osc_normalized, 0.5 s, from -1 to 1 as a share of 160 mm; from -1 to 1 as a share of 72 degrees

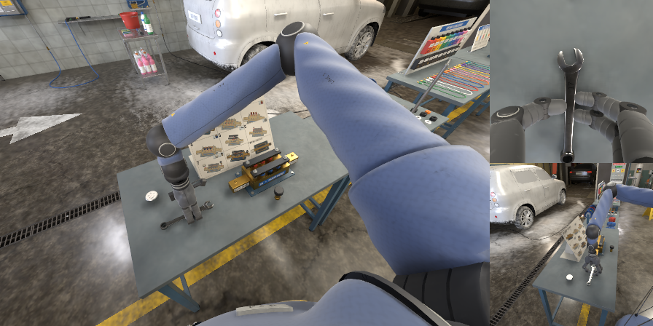R 553 84 6, -8 -1 -100, -97 -24 8, 10, tips 0 -19 159, 15 14 161, -15 14 161. Base. Head -15 46. Camera 135 -24 695, 67 -18 -72, -26 -97 0

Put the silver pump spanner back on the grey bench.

[0.002, 0.003, -0.001, -0.003, 0.003, 0.007, 0.75, 0.000, -0.092, 0.033, 0.000, 0.087, 0.032, 0.000, 0.093, 0.036, 0.000, 0.000, 0.000, 0.000, 0.000]
